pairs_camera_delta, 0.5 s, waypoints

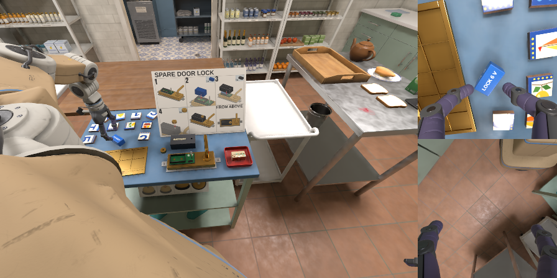R 569 350 398, 0 67 74, -74 -50 45, 126, tips 0 -74 146, 0 74 147. L -433 -26 765, 0 67 74, -4 -74 67, 42, tips 0 31 146, 0 -28 146. Base. Head 42 48. Camera 1477, 0 -67 -74

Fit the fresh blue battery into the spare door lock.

R: position x=+1 y=+1 z=+0 rotation rx=+0.1 ry=+0.0 rz=+0.0 | L: position x=+0 y=+3 z=+3 rotation rx=+0.4 ry=-35.8 rz=-39.5 grip=+6 thumb thumb_x=+0 thumb_y=+2 thumb_z=+1 index index_x=+0 index_y=-5 index_z=+1 | base forward=+0 left=+0 turn_left=+0.0
